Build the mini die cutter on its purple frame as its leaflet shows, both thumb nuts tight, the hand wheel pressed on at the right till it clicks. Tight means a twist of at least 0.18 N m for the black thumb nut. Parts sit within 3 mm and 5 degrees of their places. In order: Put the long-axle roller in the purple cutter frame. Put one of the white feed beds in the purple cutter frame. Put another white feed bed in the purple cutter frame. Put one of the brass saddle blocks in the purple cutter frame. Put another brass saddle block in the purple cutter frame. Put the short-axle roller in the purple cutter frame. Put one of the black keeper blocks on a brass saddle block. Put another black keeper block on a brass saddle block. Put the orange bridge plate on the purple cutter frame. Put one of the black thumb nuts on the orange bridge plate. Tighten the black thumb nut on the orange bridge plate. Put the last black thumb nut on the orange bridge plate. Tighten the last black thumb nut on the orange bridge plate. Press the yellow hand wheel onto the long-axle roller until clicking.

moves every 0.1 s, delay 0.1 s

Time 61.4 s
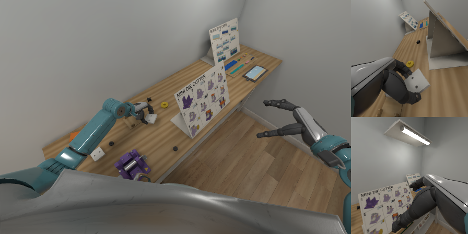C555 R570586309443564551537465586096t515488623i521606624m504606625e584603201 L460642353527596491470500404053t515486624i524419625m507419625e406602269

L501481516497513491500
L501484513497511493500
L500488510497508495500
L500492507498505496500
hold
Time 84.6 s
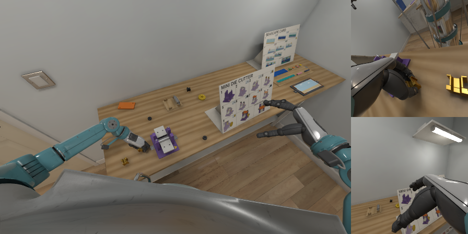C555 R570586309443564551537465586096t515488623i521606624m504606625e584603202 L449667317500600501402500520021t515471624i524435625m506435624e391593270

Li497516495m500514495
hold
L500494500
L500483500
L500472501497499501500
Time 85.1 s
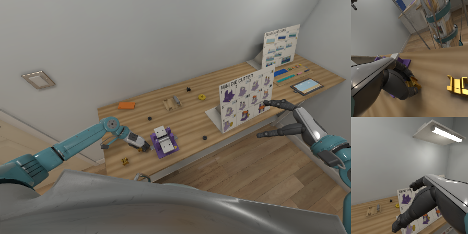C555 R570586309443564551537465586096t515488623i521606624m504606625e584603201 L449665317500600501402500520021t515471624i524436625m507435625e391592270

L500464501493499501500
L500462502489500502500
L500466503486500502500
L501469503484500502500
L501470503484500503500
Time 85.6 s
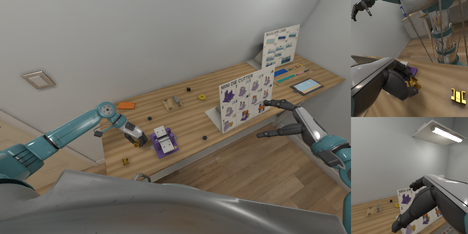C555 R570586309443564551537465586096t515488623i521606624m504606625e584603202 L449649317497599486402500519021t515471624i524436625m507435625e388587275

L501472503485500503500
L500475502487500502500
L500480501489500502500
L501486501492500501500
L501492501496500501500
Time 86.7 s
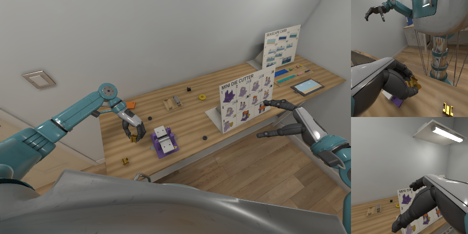C555 R570586309443565551537465586096t515488623i521606624m504606625e584603201 L450633317492591459402500519021t515471624i524436625m507435625e393584286

B500466550
B500460559
B500458562
B500461559
B500467549
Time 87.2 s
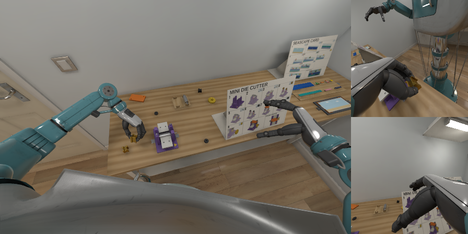C555 R570586309443564551537465586096t515488623i521606624m504606625e581603200 L449633317492591459402500519021t515471624i524436625m507435625e392584289

B500477533
B500490515
hold
hold
hold
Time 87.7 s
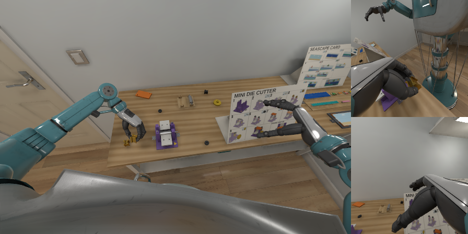C555 R570586309443564551537465586096t515488623i521606624m504606625e585603202 L449633317492591459402500519021t515471624i524436625m507435625e393584285

hold
hold
hold
hold
L505499505503497499500
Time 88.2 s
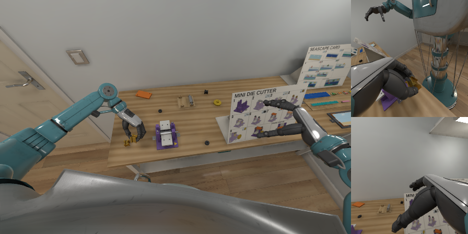C555 R570586309443564551537465586096t515488623i521606624m504606625e585603201 L449633317492591459402500519021t515471624i524436625m507435625e393584286

L512499510507494497500
L517499515510492495500
L520499518513490495500
L522499519514489495500
L523499519514489495500
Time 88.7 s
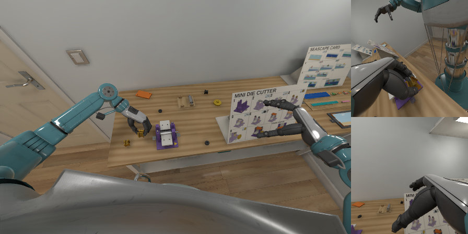C555 R570586309443564551537465586096t515488623i521606624m504606625e584603201 L458633325503596474400504506021t515471624i524436625m507435625e393586284

L523499519515489495500
L522501519515490496500
L519507516512491497500
L515514512509493497500
L508517506
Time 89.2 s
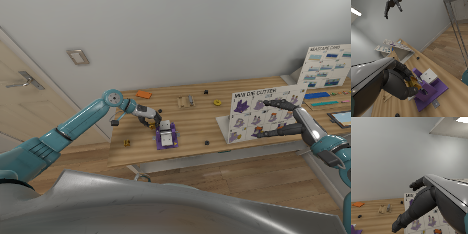C555 R570586309443564551537465586096t515488623i521606624m504606625e584603202 L470635335513599498401513490021t515471624i524436625m507435625e395590281

L502515502502499500500
L500509500501500500500
L500504500t505471489
hold
hold
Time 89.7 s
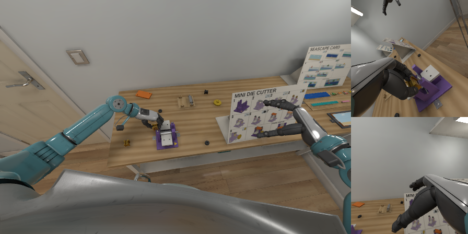C555 R570586309443564551537465586096t515488623i521606624m504606625e584603202 L471640336514599502402514489021t516471624i524436625m507436625e397593279

hold
L500500500
L501501500
L502503499
L501503500t502471488
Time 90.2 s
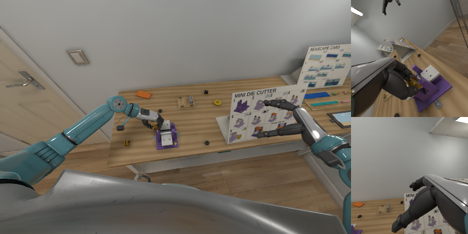C555 R570586309443564551537465586096t515488623i521606624m504606625e584603202 L471641336514599502402514489021t517471624i524436625m507436625e398593279

L502503500500500501500
L503501500500500503500
L504501500499500505500
L504501501499500506500
L503503501499500507500
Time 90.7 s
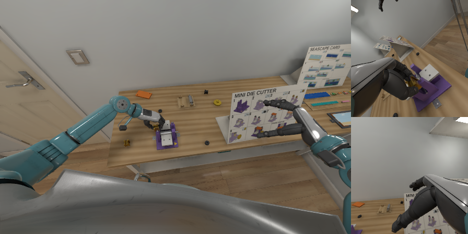C555 R570586309443564551537465586096t515488623i521606624m504606625e584603202 L472642336509600501401509489021t516471624i524436625m507436625e399593280

L502504500499500507500
L501505500499500505500
L501505500500500502500
L500505500
L500506500
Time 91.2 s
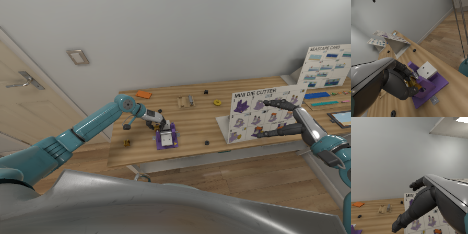C555 R570586309443564551537465586096t515488623i521606624m504606625e584603202 L473645336500600501401500489021t516471624i524436625m507436625e402593283

L500506500
L500505500
L500505500
L500505500
L500505500
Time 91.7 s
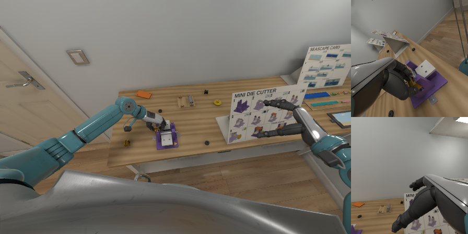C555 R570586309443564551537465586096t515488623i521606624m504606625e584603202 L473648336500600501401500489021t516471624i524436625m507436625e402594282

L500506500
L500506500t501471489
L500505500
L500505500
L500505500
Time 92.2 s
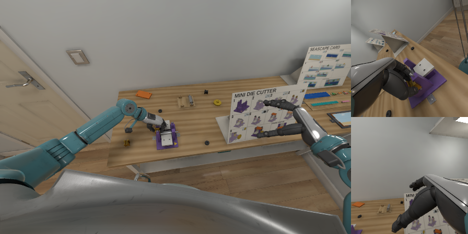C555 R570586309443564551537465586096t515488623i521606624m504606625e584603202 L473651336500600501401500489021t516471624i524436625m507436625e403595282

L500506500
L500506500
L500505500
L500505500
L500504500
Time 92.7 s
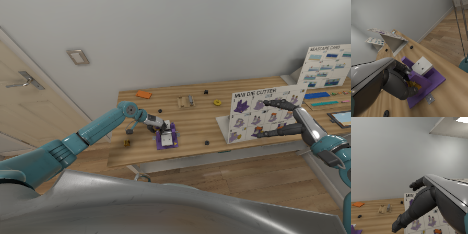C555 R570586309443564551537465586096t515488623i521606624m504606625e584603202 L473654336500600501401500489021t516471624i524436625m507436625e404595282

L500502500
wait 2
Lt501485496i499508498m499507497
Lt501500500i500501500m500501500
Lt500501500i500499500m500499500
Lt500501500i500498500m500498500
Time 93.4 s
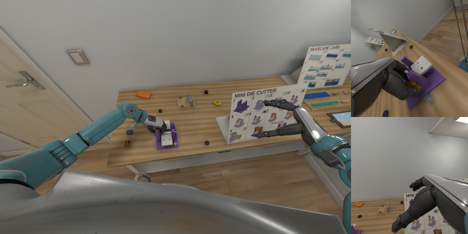C555 R570586309443564551537465586096t515488623i521606624m504606625e584603202 L473655336500600501401500489022t515472624i524436625m506436625e405596281

Lt500501500i500498500m500498500
Lt500502500i500497500m500497500
Lt500503500i500496500m500496500
hold
hold
hold
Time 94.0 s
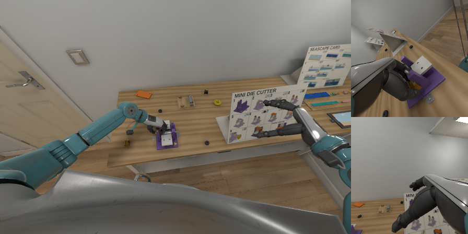C555 R570586309443564551537465586096t515488623i521606624m504606625e584603202 L473655336500600501401500489031t515476624i524431626m507431625e405596281

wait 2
L500487500t500505500i500495500m500495500
L499473500500499500500t500506500i500494500m500494500
L495464499500495500500
L490463498499491500500
L485473497499487500500m500499500
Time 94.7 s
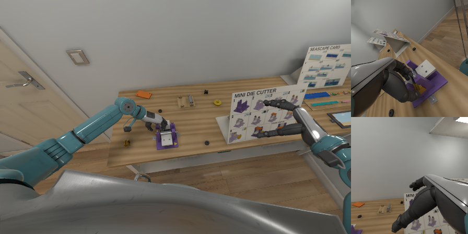C555 R570586309443564551537465586096t515488623i521606624m504606625e584603201 L472645336500600501401500486043t515482624i524424626m507424625e401593282

L482485495500484500500
L481491495500482500500
L480493496500482500500
L480494496500482500500
L480495496500482500500
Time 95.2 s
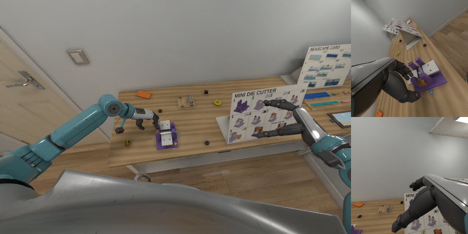C555 R570586309443564551537465586096t515488623i521606624m504606625e584603202 L464636334500600501408500461045t515483624i524424626m507423625e390590274

L480495495500482500500
L480495495500482500500
L481496495500482500500
L481498496500481500500
L481501496500481500500
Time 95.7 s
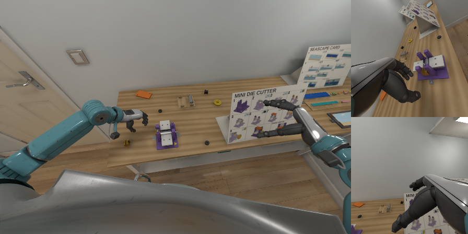C555 R570586309443564551537465586096t515488623i521606624m504606625e584603202 L453633332500600501426500432045t515483624i524424626m507423625e383588264

L481504496499482500500
L482507495499482501500
L482508496500482501500
L482510496500482500500
L482511495500482500500
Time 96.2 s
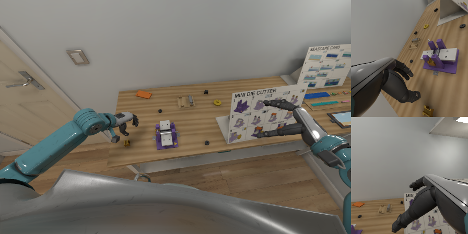C555 R570586309443564551537465586096t515488623i521606624m504606625e584603202 L443635330500600500454500411045t515483624i524424626m507423625e382589254

L483511495500482501500
L483511496500482501500
L482511496500482500500
L482511496500482500500
L483511496500482501500
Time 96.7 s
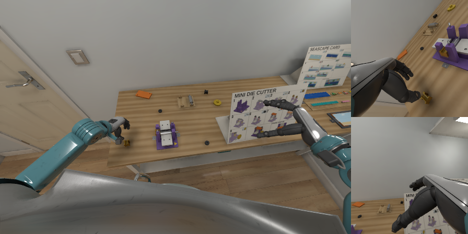C555 R570586309443564551537465586096t515488623i521606624m504606625e584603202 L432641328500600500490500401045t515483624i524424626m507423625e386594244

L483513496500482501500
L486517496500484500500
L491520497500487500500
L496518500500493501500
L501515501
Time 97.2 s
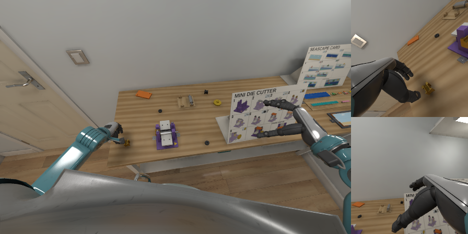C555 R570586309443564551537465586096t515488623i521606624m504606625e584603202 L424648326501600500518499402045t515483624i524424626m507423625e394599237

L502509501
L501504500
hold
hold
L503505501
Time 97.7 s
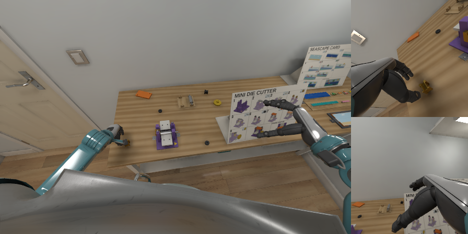C555 R570586309443564551537465586096t515488623i521606624m504606625e584603202 L424654326500600499522500402045t515483624i524424626m507423625e396601237

L506512501501500499500
L508519501
L507522501
L505522501
L502519501
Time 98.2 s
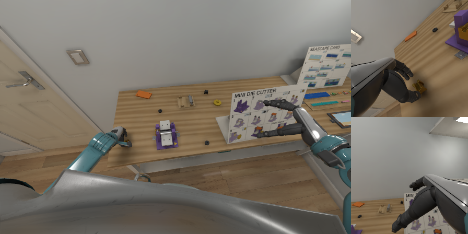C555 R570586309443564551537465586096t515488623i521606624m504606625e584603202 L427661327501600500522500402045t515483624i524424626m507423625e400603237

L500513500
L500508500
hold
hold
hold
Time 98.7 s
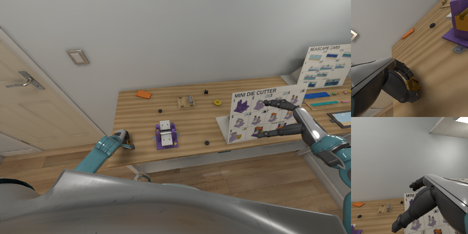C555 R570586309443564551537465586096t515488623i521606624m504606625e584603202 L428667327500600500522500402045t515483624i524424626m507423625e403604237

Lt500495500i500506500m500505500
hold
Lt500495500i500506500m500505500
Lt500495500i500506500m500505500
Li500506500m500505500
Lt500496500i500506500m500505500
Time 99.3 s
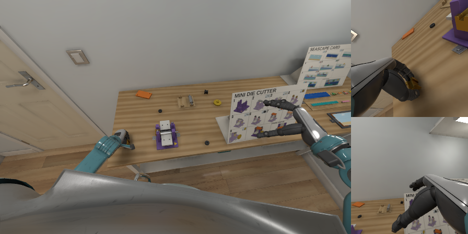C555 R570586309443564551537465586096t515488623i521606624m504606625e584603202 L428667327501600500522500402033t516478624i524431626m507429625e403604237

Lt500495500i500506500m500505500
Li500501500m500505500
Lt500498500m500505500
Li500503499m500501499
Lt501487497i499509498m499505498
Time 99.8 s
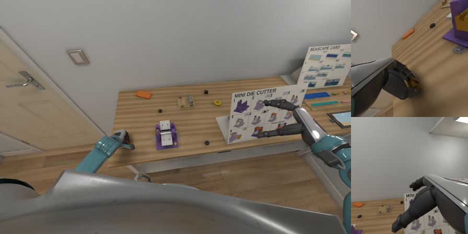C555 R570586309443564551537465586096t515488623i521606624m504606625e584603202 L428667327501600500522500402023t515473625i524436626m507436626e403604237

Lt502476492i498514496m499510495
Lt503468487i497516494m499514493
Li497516494
Lt503472490m499513495
Lt502478493i498513496m500510496
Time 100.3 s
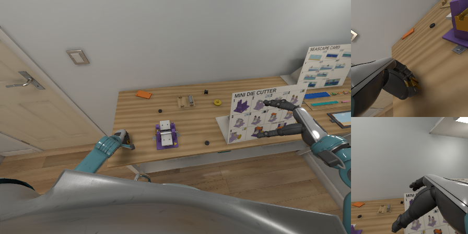C555 R570586309443564551537465586096t515488623i521606624m504606625e584603202 L428667327501600500522500402019t515471624i524438626m506437625e403604237

hold
hold
L500486500
L502472500500502500500
L509465499499508500500t502476492
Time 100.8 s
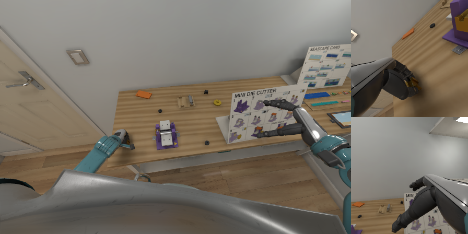C555 R570586309443564551537465586096t515488623i521606624m504606625e584603201 L428665327501600500522500402019t515471624i524438626m507437625e402604237

L517465498499514500500
L522469497498518500500t503473490i498515495m499512495
L523474497498519500500t503470488i498516494m499513494
L523477497498519500500t503469488i498517494m499514494
L523478497498519500500
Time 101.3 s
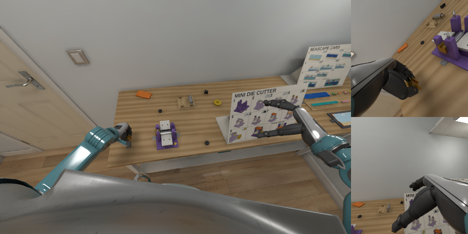C555 R570586309443564551537465586096t515488623i521606624m504606625e584603202 L436648325500600498497498400019t515471624i524438626m507437625e394600241

L523477498498519500500
L524477498498519500500
L525480499498519500500
L525484501499519500500t505469488
L526488505499519500500
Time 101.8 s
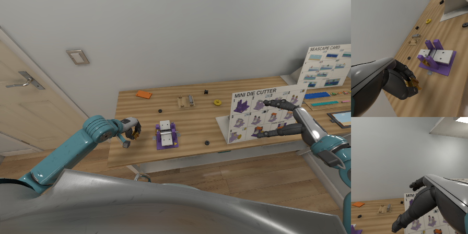C555 R570586309443564551537465586096t515488623i521606624m504606625e584603202 L449637323498600495462495408019t514471624i525439626m507437625e389596252

L528491508498519501500
L530495510498519501500
L530497510499519500500
L530498511499519500500
L530499512499519501500
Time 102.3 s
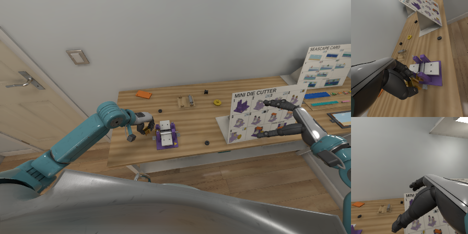C555 R570586309443565551537465586096t515488623i521606624m504606625e584603201 L463633327495600494435492425019t515471624i525439626m507437625e395597268

L531500512499519501500t506469487
L531500512499519501500
L531499512499519501500
L531499512499519501500
L531500512499519501500
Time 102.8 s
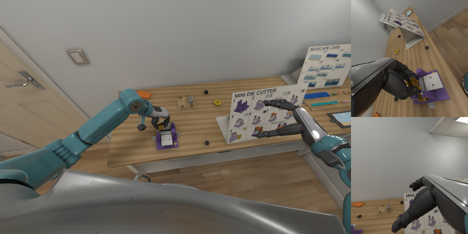C555 R570586309443565551537465586096t515488623i521606624m504606625e584603201 L479633333490599495413489453019t516471624i526438626m507437625e408596284

L530502511500519501500
L526507510500516501500
L521513508500513501500i495517493
L512515504500507500500
L504514501
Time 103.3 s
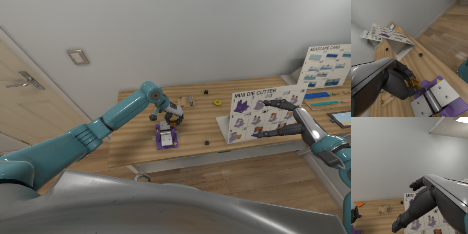C555 R570586309443565551537465586096t515488623i521606624m504606625e584603202 L495636339486599498402486486019t516471624i525438626m507437625e423593295

L500509500
L499504500500500500500
hold
hold
hold
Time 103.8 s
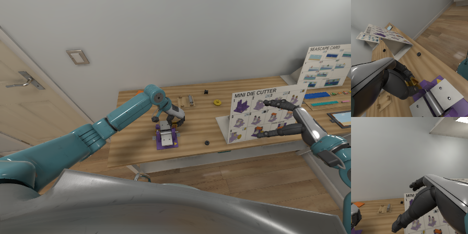C555 R570586309443564551537465586096t515488623i521606624m504606625e584603201 L496640339486599498402486488018t517471624i523437626m507438625e425594294

Lt502470488i498519493
L500501500
L501502500499501499500
L501503500
L500503500
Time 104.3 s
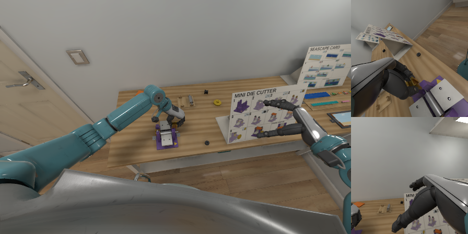C555 R570586309443564551537465586096t515488623i521606624m504606625e584603202 L496641339487599497402486489018t517471624i523437626m507438625e425594294

L498502499501500498500
L496501499501500496500
L496501499501500494500
L497502500501500493500
L497503500501500493500
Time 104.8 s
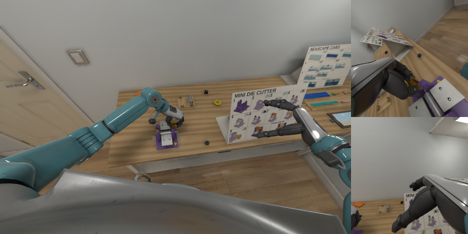C555 R570586309443564551537465586096t515488623i521606624m504606625e584603202 L496642339494600498401494489018t517471624i524438626m507438625e422595292

L498504500501500494500
L499506500t501470488
L500506500
L500505500
L500505500
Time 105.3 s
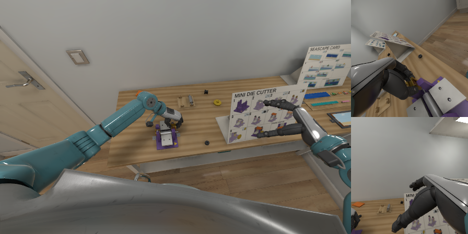C555 R570586309443564551537465586096t515488623i521606624m504606625e584603202 L495645339501600499401500489018t516471624i524438626m507438625e420597289

L500506500
L500506500
L500505500
L500505500
L500505500
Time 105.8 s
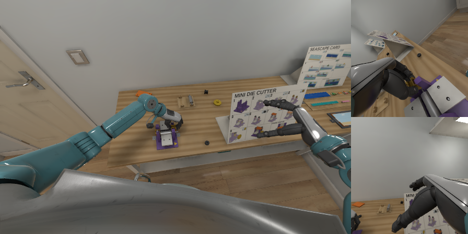C555 R570586309443564551537465586096t515488623i521606624m504606625e584603202 L495648339500600499401500489018t516471624i524438626m507438625e421597289

L500505500
L500506500
L500506500
L500505500
L500505500
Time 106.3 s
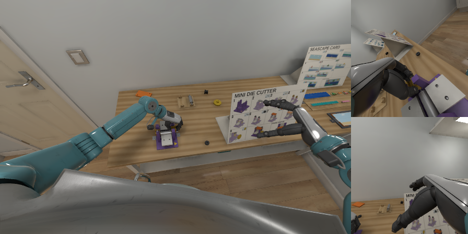C555 R570586309443564551537465586096t515488623i521606624m504606625e584603202 L495651339500600499401500489018t516471624i524438626m507438625e422598288

L500505500
L500505500
L500505500
L500505500
L500503500
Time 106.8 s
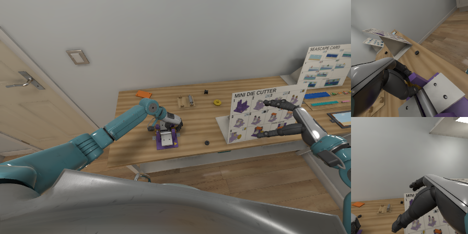C555 R570586309443564551537465586096t515488623i521606624m504606625e584603202 L495654339500600499401500489018t516471624i524438626m507438625e422598288

hold
hold
L500500500t501477492i498514495m499510496
Lt500492498i500505499m499504499
Lt500501500i500499500m500499500
Lt500501500
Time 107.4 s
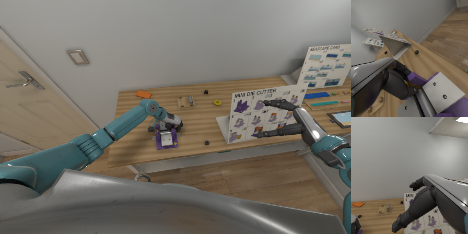C555 R570586309443564551537465586096t515488623i521606624m504606625e584603202 L495655339500600499401500489020t516472624i524437626m507437626e423598288

Lt500501500i499498500m501498500
Lt500501500i500498500m500498500
Lt500504500i500493500m500494500
Lt500505499i500494499
Lt500503500
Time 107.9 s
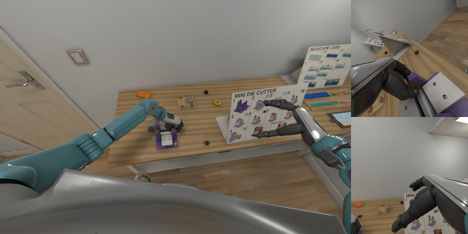C555 R570586309443564551537465586096t515488623i521606624m504606625e584603202 L495655339500600499401500489029t516476625i524432626m507432626e423598288

Lm499499500
Lt500499500
hold
Li500501500
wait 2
L500487500t499505500i500495500m500495499
L499474501499500500500
L496463504498499500500m500496500
